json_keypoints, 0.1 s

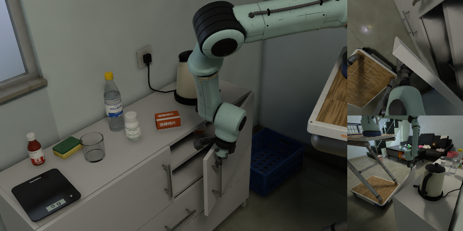R 656 39 609, 21 0 -98, 85 -49 18, 40. Camera 253 963 1430, 44 -73 -52, -87 -49 -6
{"arm": {"points": [631.6, 38.5, 726.7, 630.8, 53.7, 604.0, 682.1, 24.4, 614.7]}}

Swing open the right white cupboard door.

{"arm": {"points": [630.5, 41.0, 726.3, 629.8, 56.6, 603.6, 681.0, 27.3, 614.2]}}
